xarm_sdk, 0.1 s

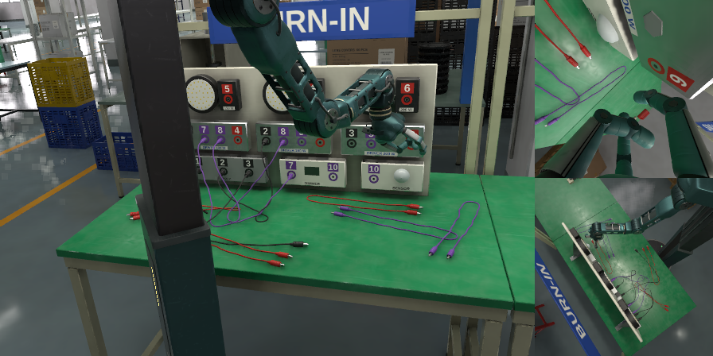R 612 156 191, 68 -17 -71, 69 -17 71, 37, tips 0 30 106, 22 13 152, -22 12 153. Base. Camera -232 -895 676, 32 87 -39, 93 -37 -7
arm.set_servo_cartesian([612.2, 155.7, 191.5, 135.1, 0.2, 75.9])
arm.set_gripper_position(212)
arm.move_thumb(0.0, 29.8, 106.0)
arm.move_index(22.1, 12.8, 152.5)
arm.move_middle(-21.6, 12.4, 152.8)
base.move(0.0, 0.0, 0.0)

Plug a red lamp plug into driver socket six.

arm.set_servo_cartesian([612.2, 155.8, 187.4, 135.1, 0.1, 76.0])
arm.set_gripper_position(214)
arm.move_index(21.6, 12.2, 152.7)
arm.move_middle(-21.9, 12.4, 152.9)
base.move(-0.2, 0.0, 0.0)
